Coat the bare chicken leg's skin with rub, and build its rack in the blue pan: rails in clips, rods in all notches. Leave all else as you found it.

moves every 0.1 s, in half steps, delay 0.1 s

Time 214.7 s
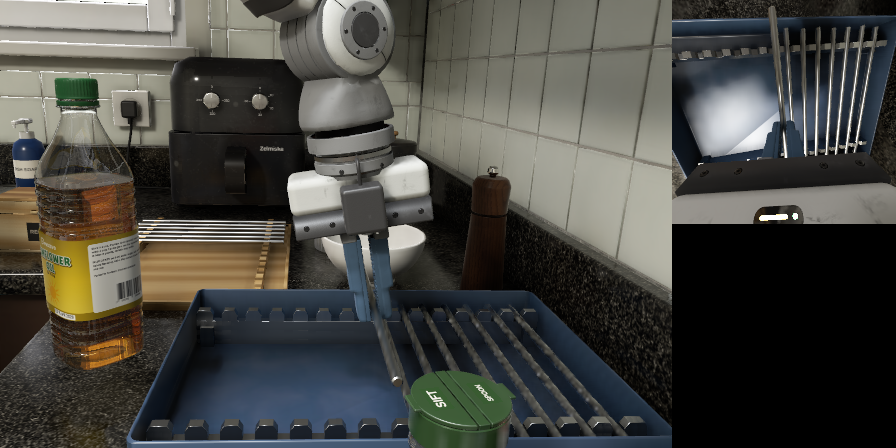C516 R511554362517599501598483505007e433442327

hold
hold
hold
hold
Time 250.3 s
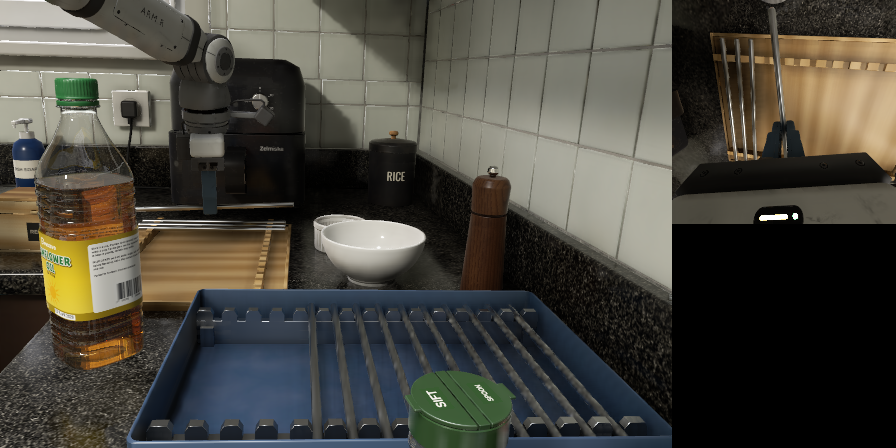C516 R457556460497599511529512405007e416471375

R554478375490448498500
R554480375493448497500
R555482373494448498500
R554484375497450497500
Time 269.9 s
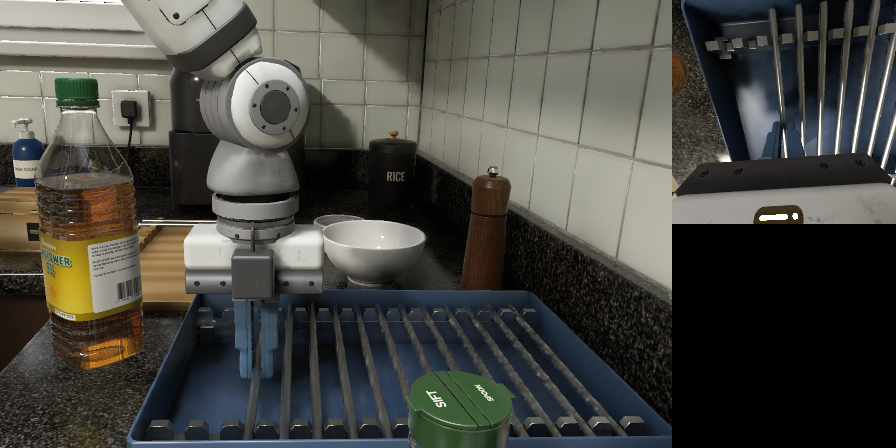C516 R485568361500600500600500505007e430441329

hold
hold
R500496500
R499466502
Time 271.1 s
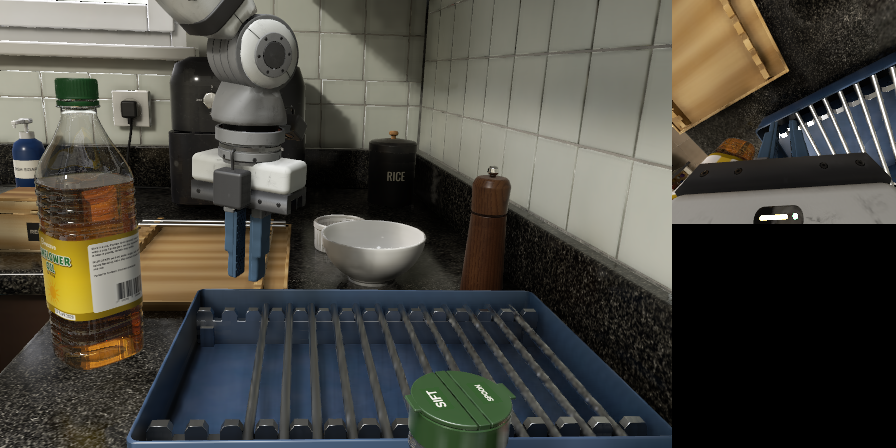C516 R476558401495600505589507456014e424446345

R466502635506548507500
R464500634506550507500
R460498633506550507500
R458498632509550505500
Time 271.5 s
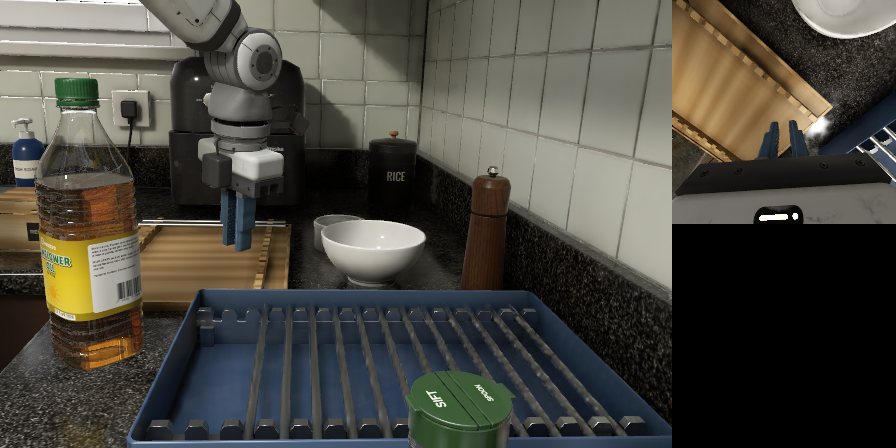C516 R470558426493599510571512430014e423453356

R456498633511550504500
R456498633513550505500
R454500632514548508500
R452500632516548508500
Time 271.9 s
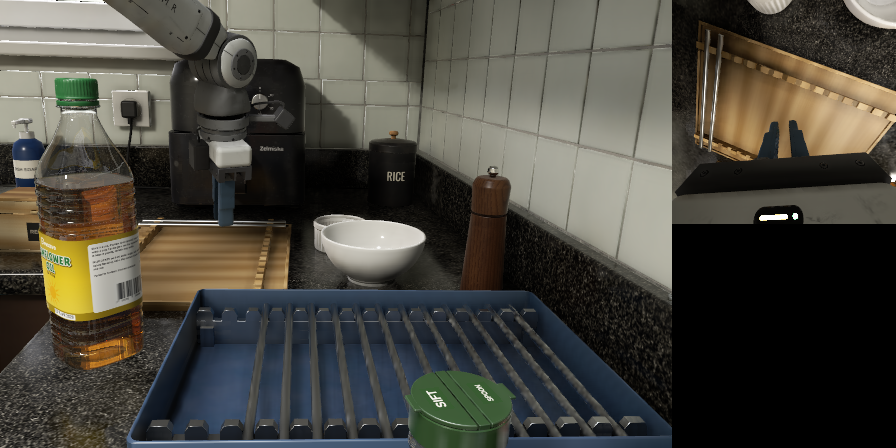C516 R459558458495598520536521409014e418467371

R451498629519548507500
R454498609517540506500
R464498583515530506500
R482498547509518504500
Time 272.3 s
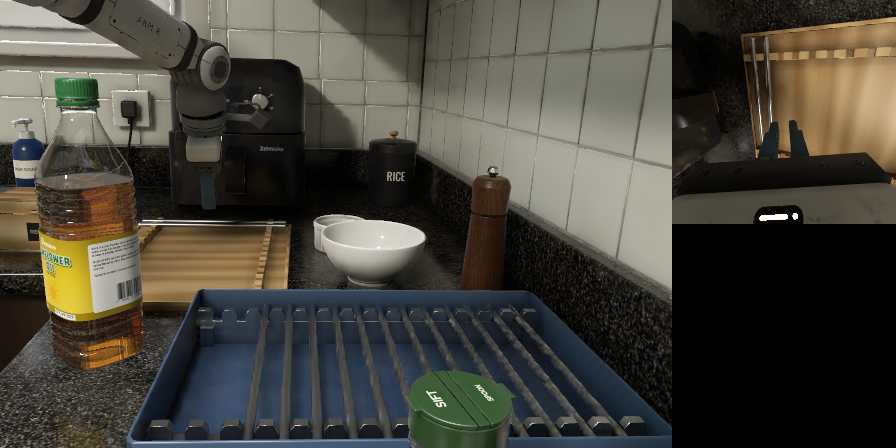C516 R450558479498595531510531405014e413477379

hold
hold
R500500500502500501500
hold
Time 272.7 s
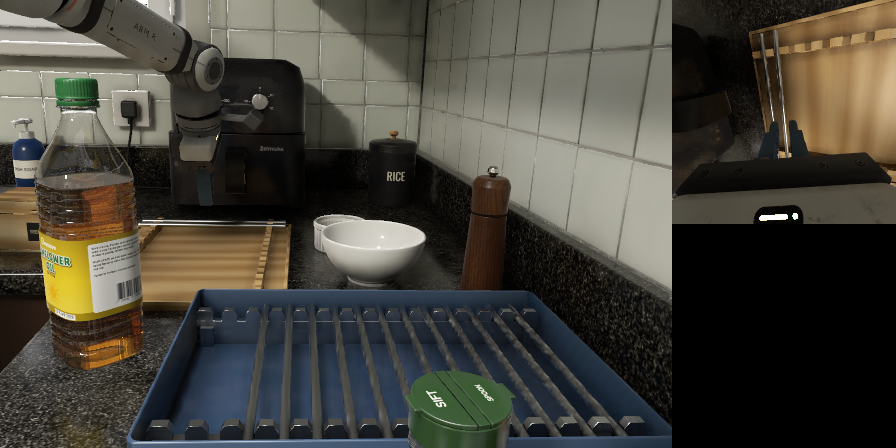C516 R449558483498594534504534406014e412481381

hold
hold
R501500498
hold
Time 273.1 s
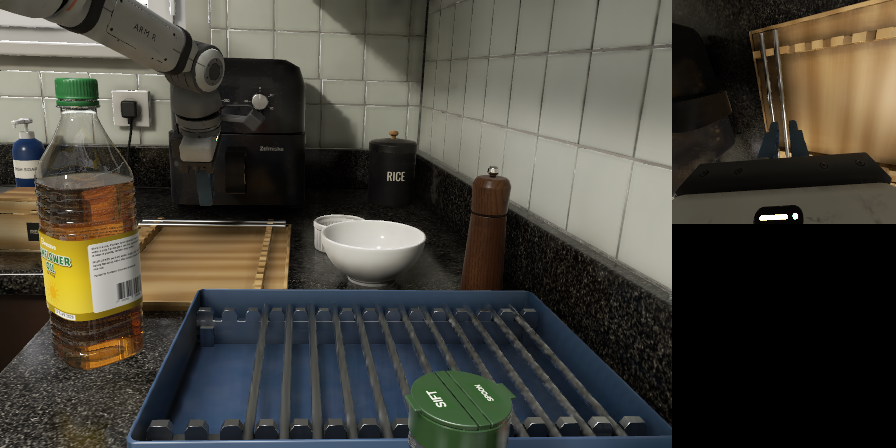C516 R449558483498594534504534406014e412481381

hold
hold
hold
hold
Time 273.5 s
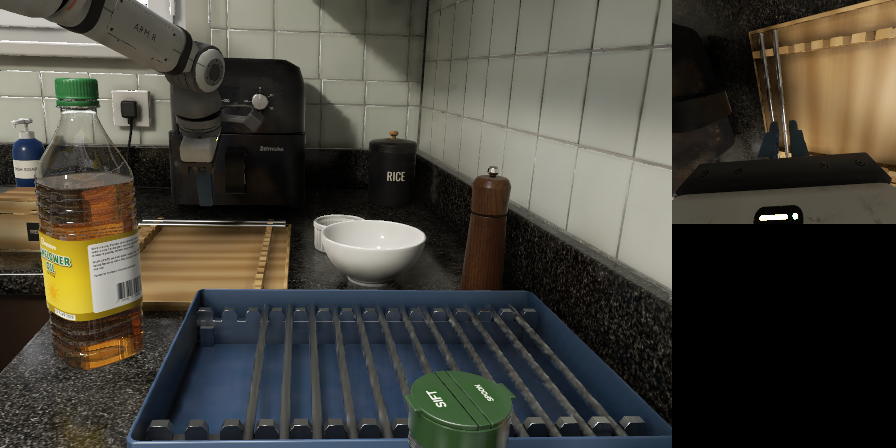C516 R449558483498594534504534406014e412481381

hold
hold
hold
hold
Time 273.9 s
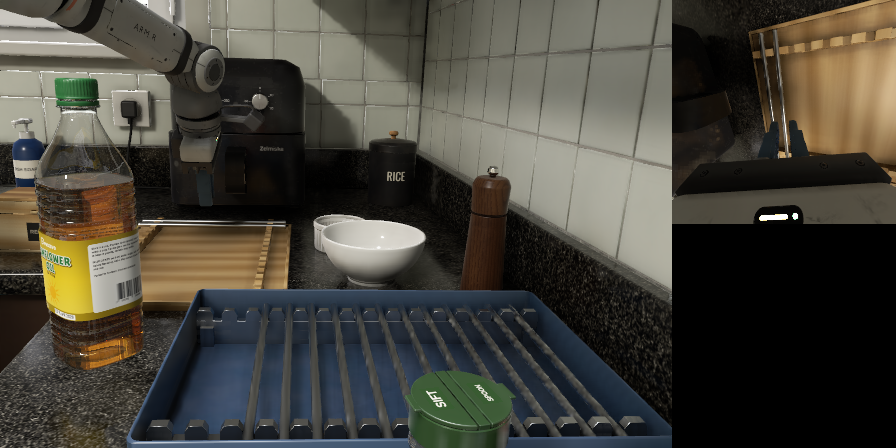C516 R449558483498594534504534406014e412481381

R498524510
R499548519
R498558521500502500500
R500546517
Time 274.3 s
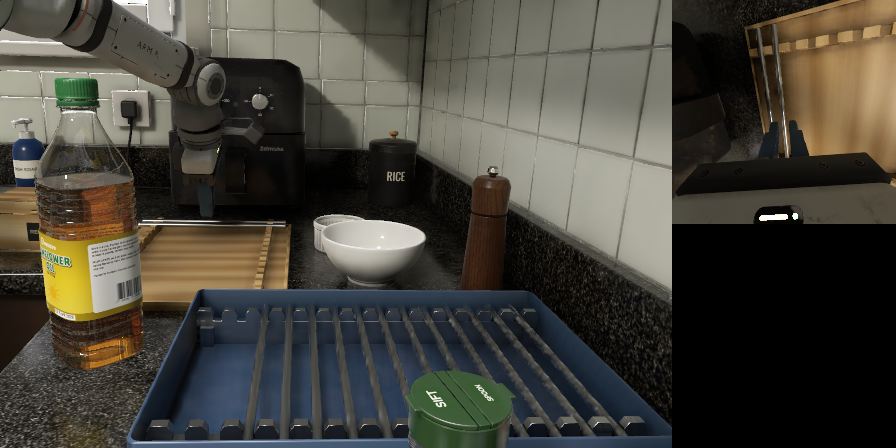C516 R449566486498594534503534406014e413488384

R498532510
R499524508
R500514506
hold
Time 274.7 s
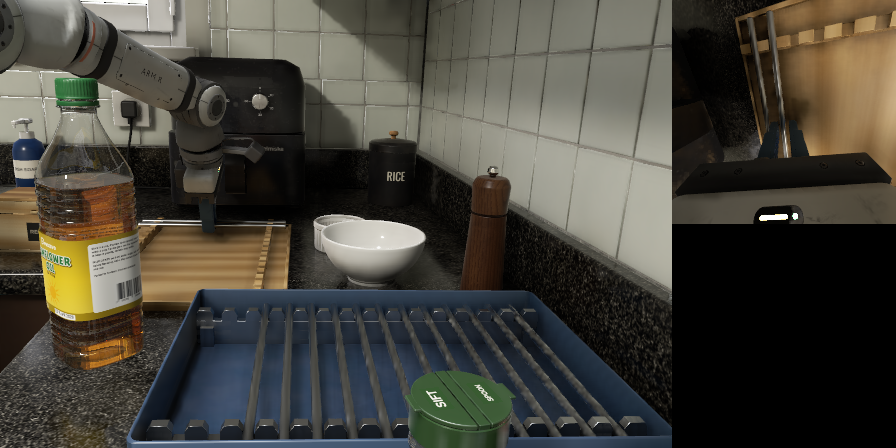C516 R449571488498594534503534406014e413493385

hold
R500498500500500500486
hold
hold
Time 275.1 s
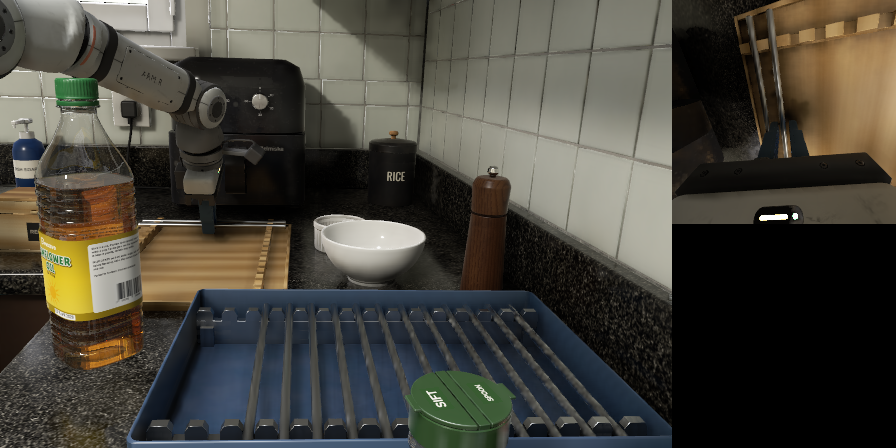C516 R449571488498594534503534406013e413495386

hold
hold
hold
hold
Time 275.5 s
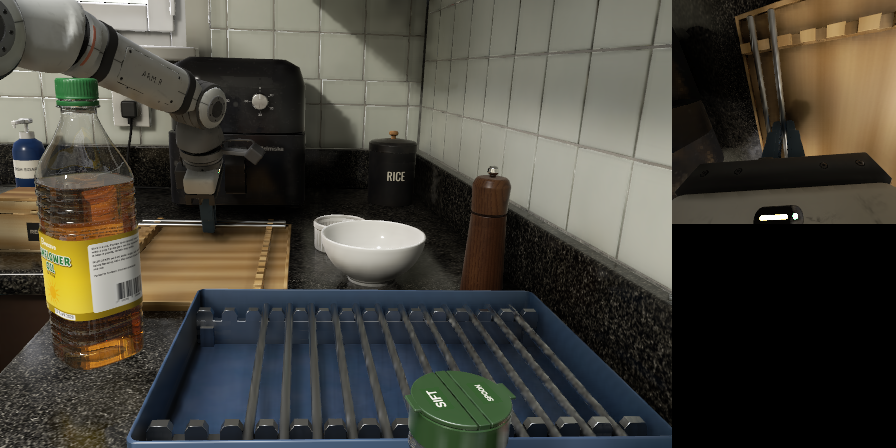C516 R449571488498594534503534406007e413495386

hold
hold
hold
hold
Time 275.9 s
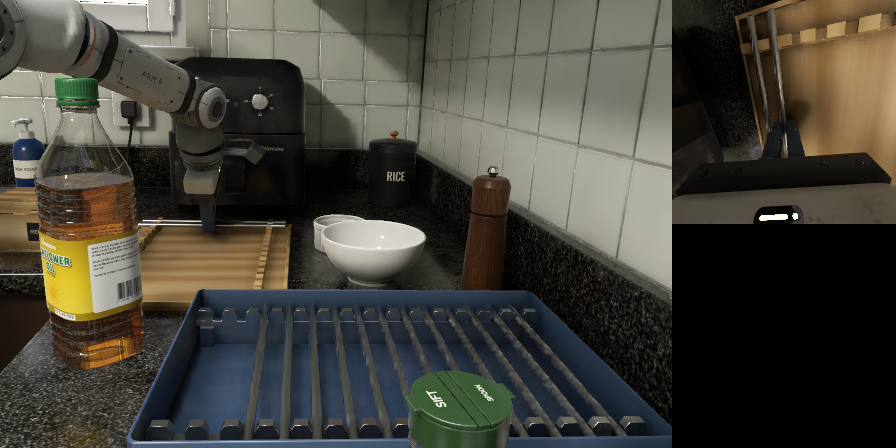C516 R449571488498594534504534406007e413494386

hold
hold
hold
R501460496498500499500
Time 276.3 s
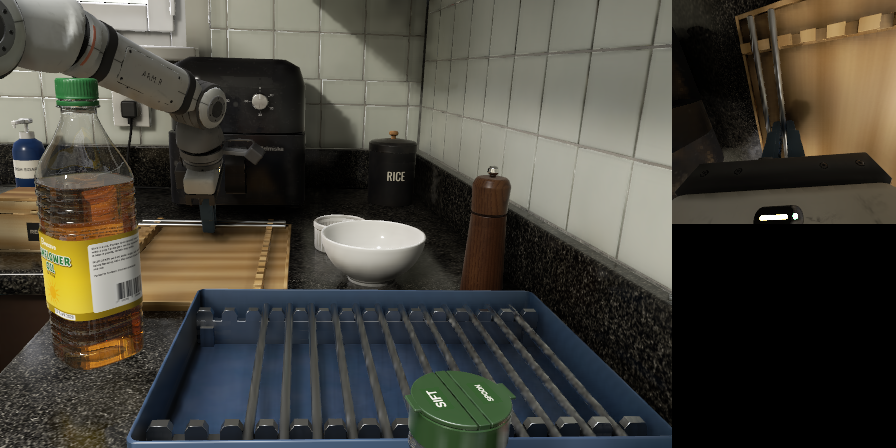C516 R449571488498594534504534406007e413494386

R506424483496494499500
R523420440492478493500
R540448395485460490500
R549468371482450491500
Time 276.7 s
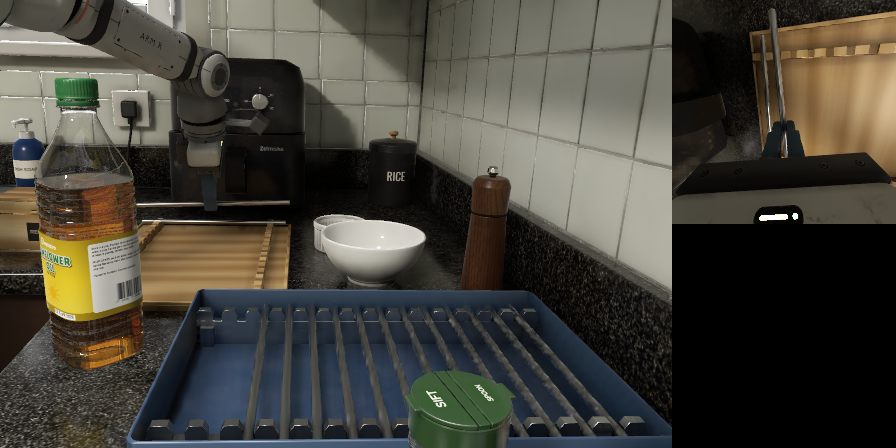C516 R452559480498595530515530406007e413485382

R552478364479446492500
R551484361481446493500
R550490363486448492500
R546494361490450494500
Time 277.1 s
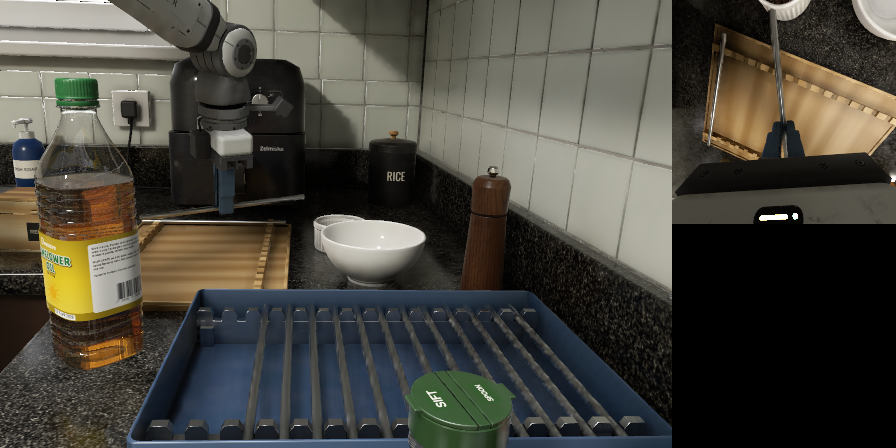C516 R464554448495599515556515418007e419462366

R545496361491450495500
R541498359493450495500
R536500360494450493500
R529500357494452493500
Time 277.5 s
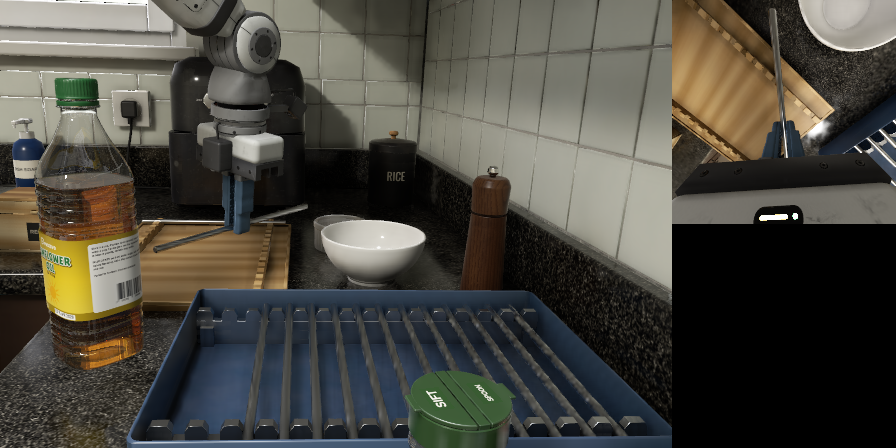C516 R473554418494599509582509443007e422449352

R524498357493452495500
R522498358495452496500
R518498357496452494500
R514498356494452493500
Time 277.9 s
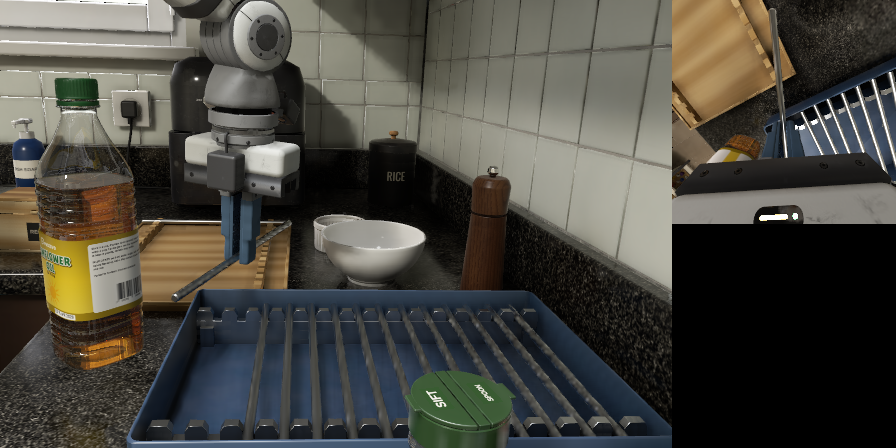C516 R477554388496600504597505475007e422439337

R513498359494454493500
R511500382496462494500
R506500410496470494500
R501500451497484497500
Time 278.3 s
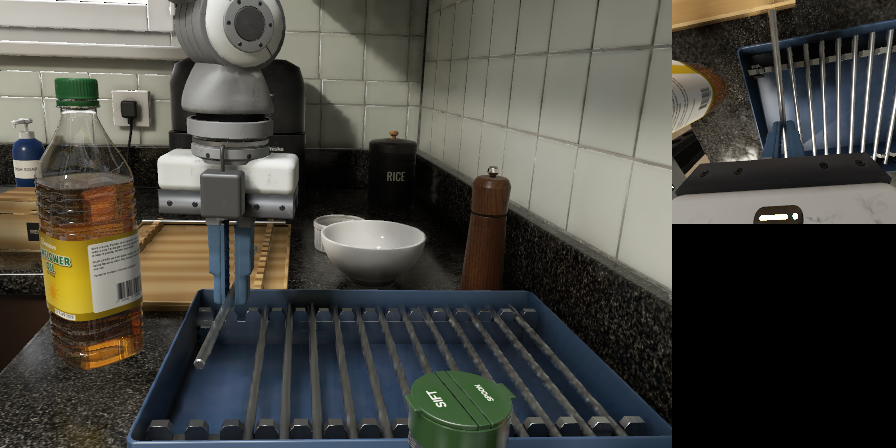C516 R479553363499600501600500503007e420433325

R500498483
hold
hold
hold
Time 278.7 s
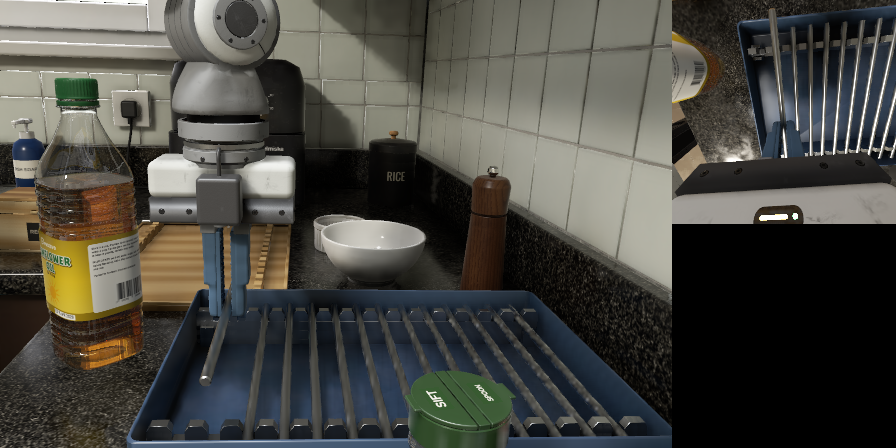C516 R479553360500600500600500505007e420432324

hold
hold
R500500500
hold
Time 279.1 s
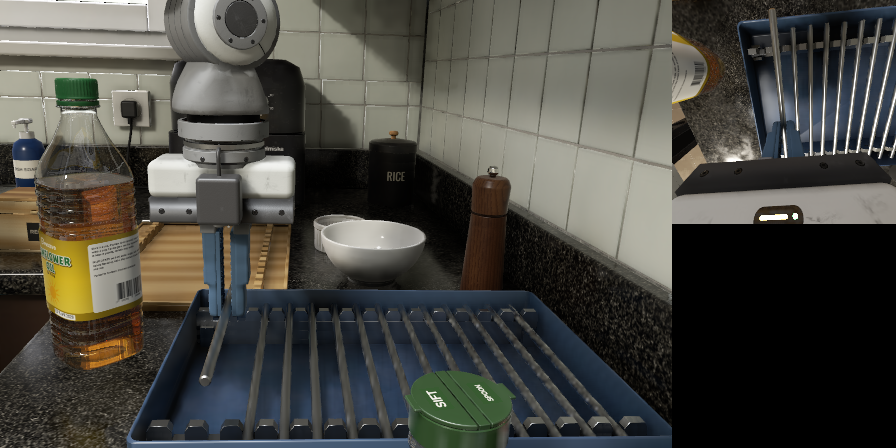C516 R479553360500600500600500505007e420432324

hold
hold
hold
hold
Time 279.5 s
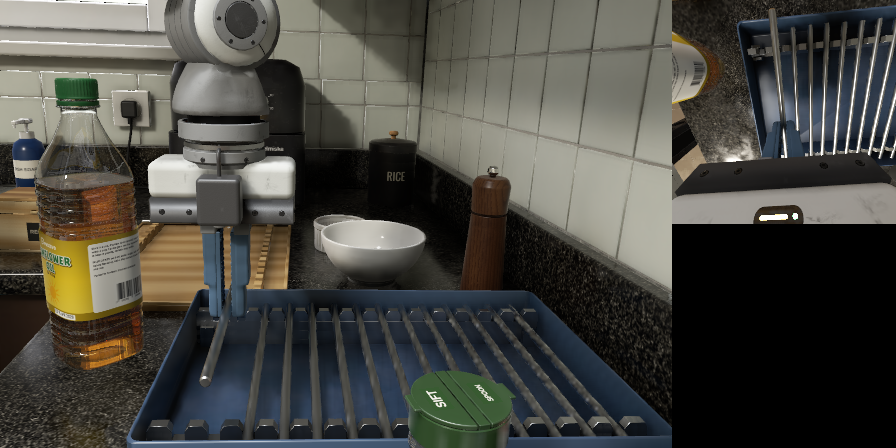C516 R479553360500600500600500505007e420432324

hold
hold
hold
hold
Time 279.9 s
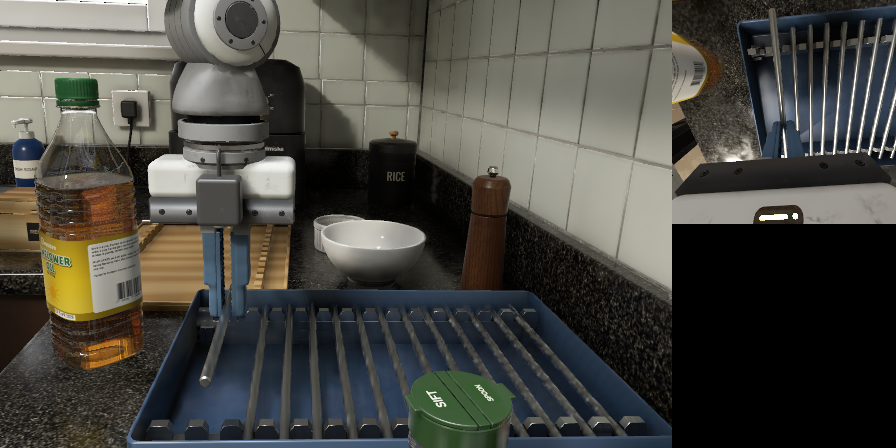C516 R479553360500600500600500505007e420432324

hold
hold
hold
hold
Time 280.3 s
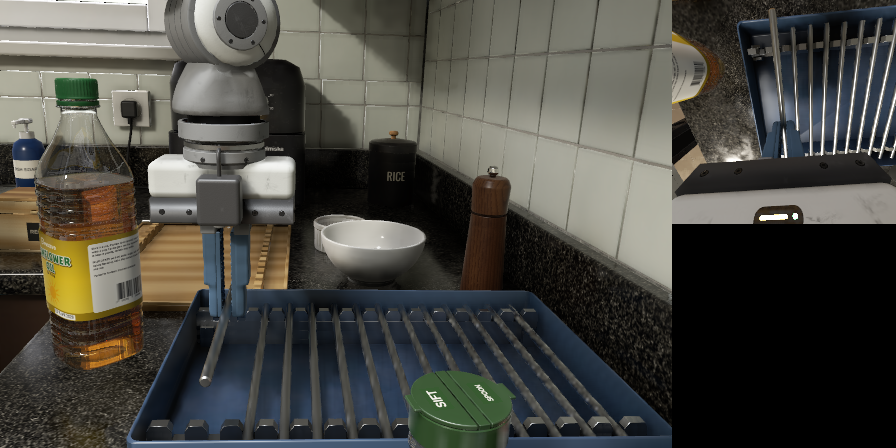C516 R479553360500600500600500505007e420432324

hold
hold
R499526502
R499554504
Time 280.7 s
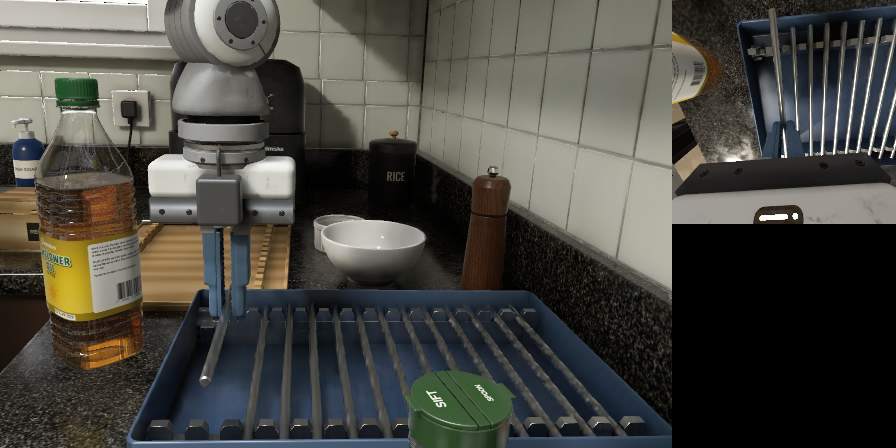C516 R479555360500600500600500505007e421433325

R501560503
R502546501
R498534499
R498526499
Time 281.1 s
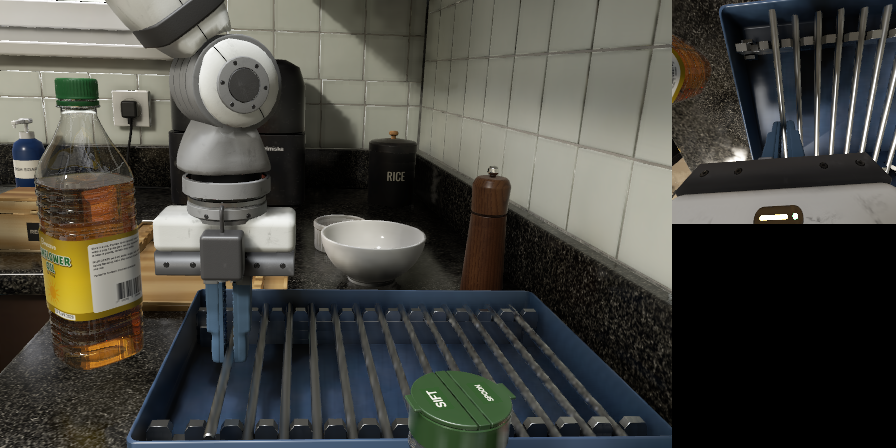C516 R479566361500600500600500505007e426438329

R500514500
R500504500
hold
hold
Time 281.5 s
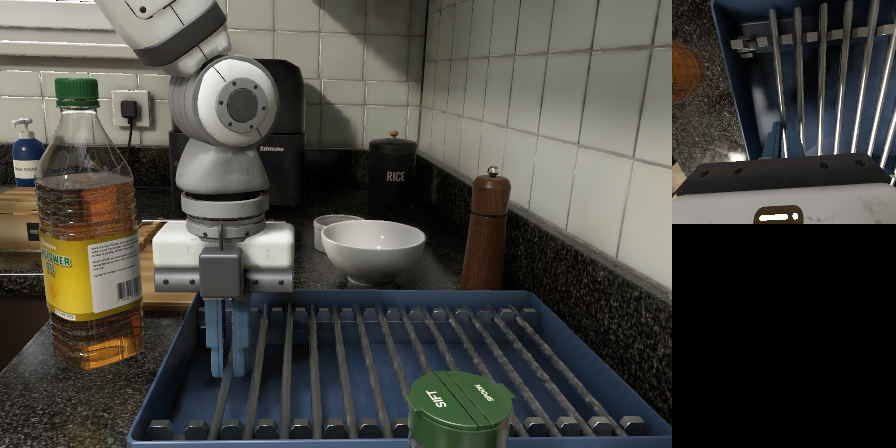C516 R479568361500600500600500505007e427439329

hold
hold
R500500500500500500510
R500500500500500500507
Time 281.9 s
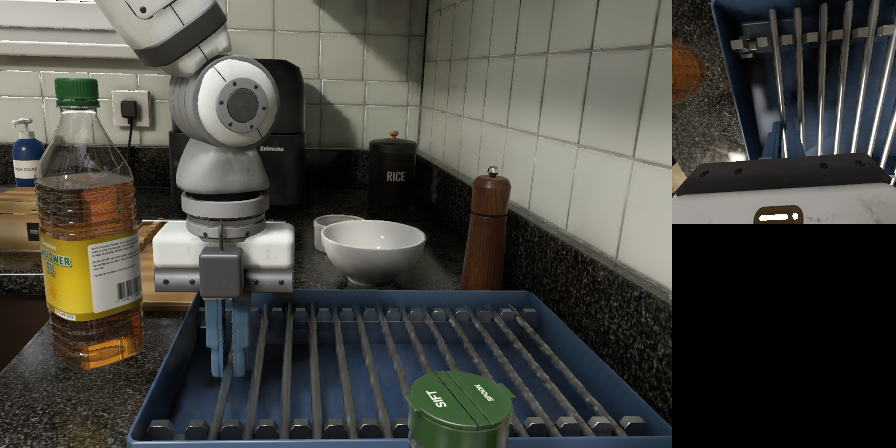C516 R479568361500600500600500505007e427439329

hold
hold
R500492500
R498458506500502500500
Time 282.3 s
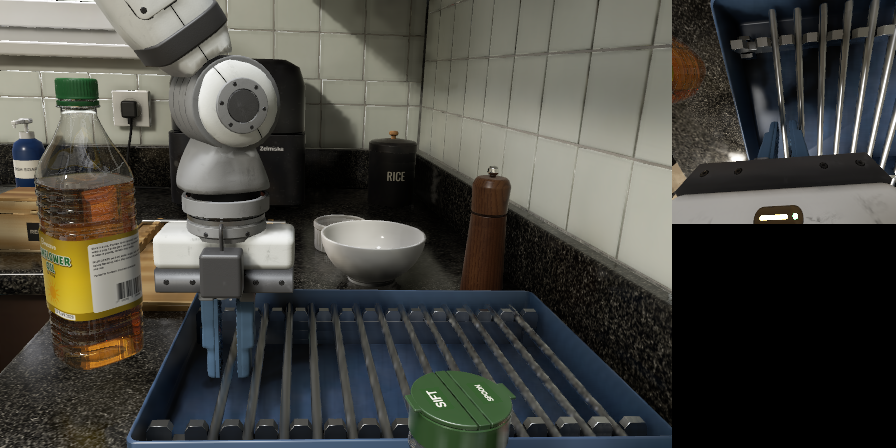C516 R479568361500600500600500505014e427439329

R496430522500508500500
R490442571503524503500
R485474618503540508500
R484498644503546510500
